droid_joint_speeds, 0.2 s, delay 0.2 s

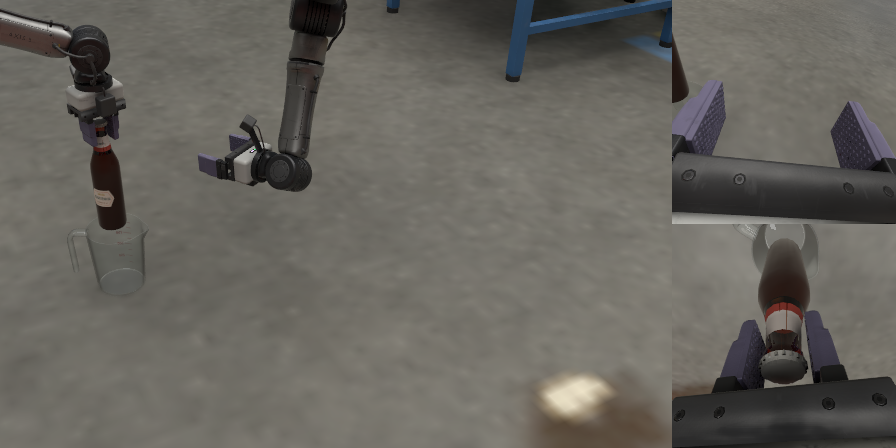R joints -42 50 -76 122 -33 -70 63, -162 -209 366, 0 0 -100, -50 87 0, 36. L joints -43 0 -15 73 54 -97 31, -193 24 286, -71 -71 -5, -71 71 0, 94. Torso joints 20. Base. Camera 1311 -131 1109, -80 22 -55, 24 97 4

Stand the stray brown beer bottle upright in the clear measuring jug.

[0.27, -0.30, 0.00, -0.77, 0.12, 0.45, 0.10, 1.00, 0.02, 0.00, 0.00, -0.04, 0.00, 0.01, -0.02, 0.00, 0.006, 0.000, 0.000, 0.00]
